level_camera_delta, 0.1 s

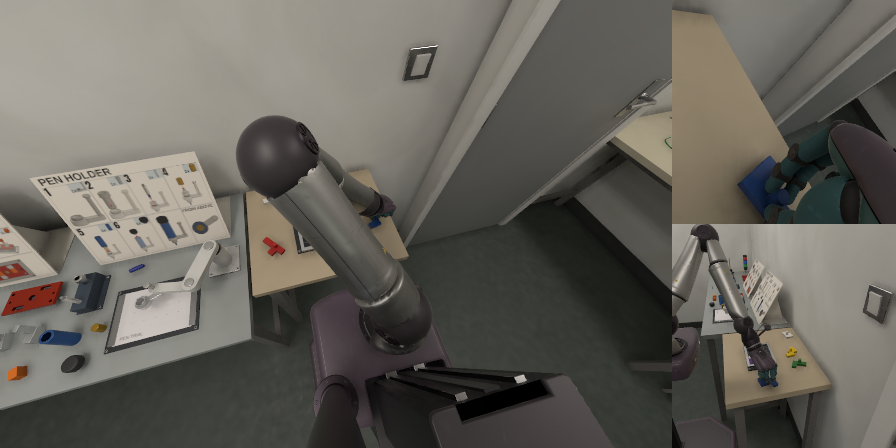R 145 685 454, 0 100 0, 69 0 73, 6, tips 15 35 124, 24 57 125, 6 56 125, -10 40 65, -21 39 59. Camera 714, 0 85 52, 100 0 0

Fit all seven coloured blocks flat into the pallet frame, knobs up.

R492469499501501499494t502515495i498493498m500495498r500500497l501500498
